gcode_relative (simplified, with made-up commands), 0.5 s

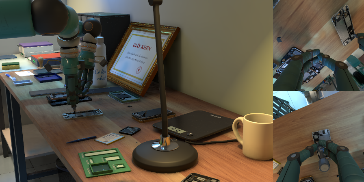R 509 -89 59, 0 0 -100, 29 96 0, 3, tips 0 -9 145, 12 9 146, -12 13 145. L 580 46 55, -29 -12 -95, -70 -65 29, 0, tips 0 6 145, 12 -4 146, -12 -3 146. Base. Camera 172 -1256 391, 43 87 -25, 90 -45 -2

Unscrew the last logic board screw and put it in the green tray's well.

T1 G91 G1 X1.7 Y-3.0 Z-0.1 A0.0 B0.0 C43.9 S0.0
